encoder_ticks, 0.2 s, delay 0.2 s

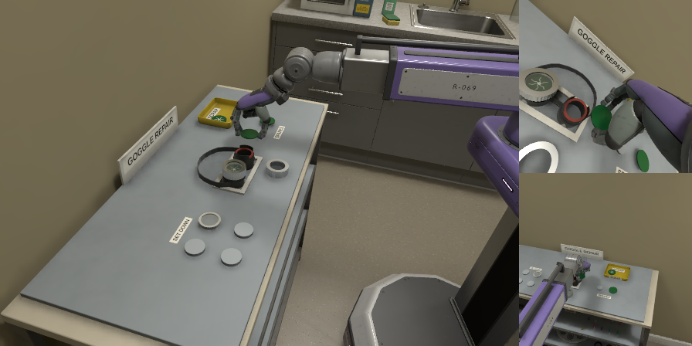R joints 14 86 78 -1 -50 3, 702 -147 927, 0 0 -100, 96 -27 0, 44, tips 15 17 122, 24 77 123, 6 76 123, -8 29 69, -17 31 61. Torso joints 663. Base. Camera 686 752 1467, -2 -80 -60, -100 -2 5
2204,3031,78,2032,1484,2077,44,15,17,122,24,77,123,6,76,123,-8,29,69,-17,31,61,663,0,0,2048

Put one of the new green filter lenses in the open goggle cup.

2153,3032,80,1996,1481,2142,30,15,23,121,24,77,123,6,70,122,-8,29,68,-16,31,62,663,0,0,2048
